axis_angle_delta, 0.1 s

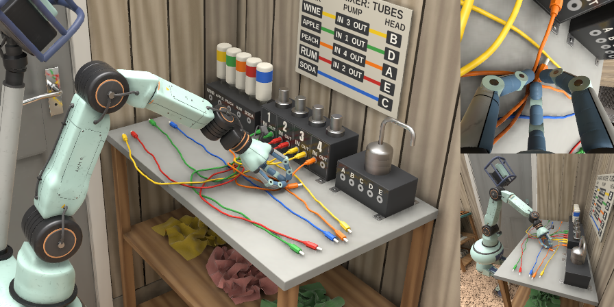R 602 -129 27, 61 -41 -68, -21 -91 36, 9, tips 0 -13 147, 11 6 146, -11 4 147. Base. Camera -453 -1343 975, 51 71 -48, 82 -58 1

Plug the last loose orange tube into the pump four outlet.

position: 0.0 -0.2 0.1; rotation: 0.56 0.78 -0.28 0.3; gripper: 4.1; thumb: 0.0 -0.8 0.0; index: 0.7 0.5 0.0; middle: -2.9 1.1 0.3
